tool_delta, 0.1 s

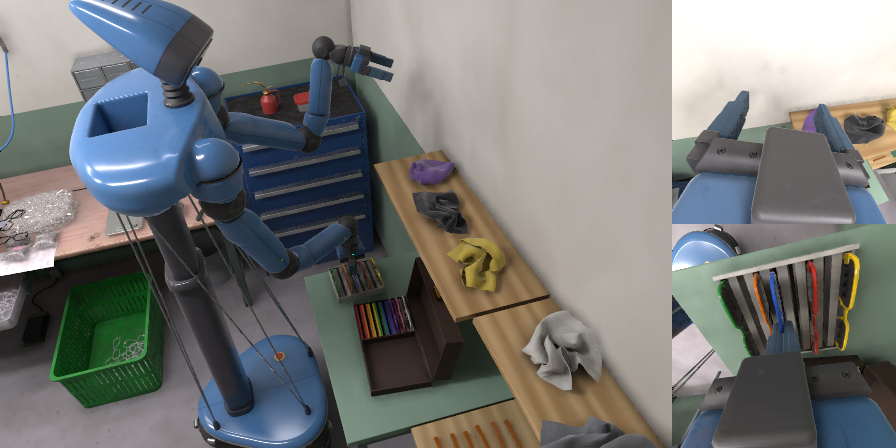R -68 1388 1319, 0 100 0, 97 0 24, 4. L 106 720 1572, 92 37 -9, -9 0 -100, 94. Base. Camera 1463, -6 66 75, 100 9 0

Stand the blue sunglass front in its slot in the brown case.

R497501476500500500501 L500500500 B500500500
